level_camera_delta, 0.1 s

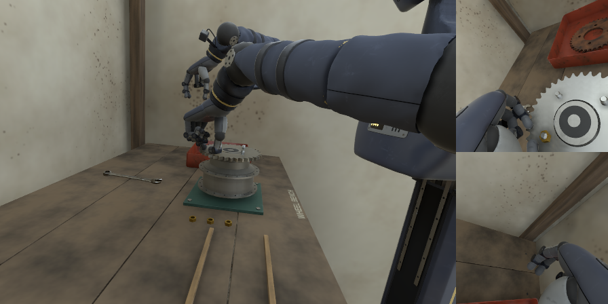R -113 5 845, 0 100 0, -86 0 51, 61, tips 15 9 124, 24 84 125, 6 85 125, -10 40 66, -21 39 59. L -39 133 526, -3 100 4, 67 5 -74, 6, tips 16 -32 106, 18 -63 108, 7 -44 74, -10 -40 66, -21 -39 59. Base. Camera 246, 2 23 97, 100 -8 0

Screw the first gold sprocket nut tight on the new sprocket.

R500500499500500500499t500500500i500500500m500500500r500500500l500500501 L508499497500498500501t501501501i500500500m500500500r500500500l500500500 B500500500
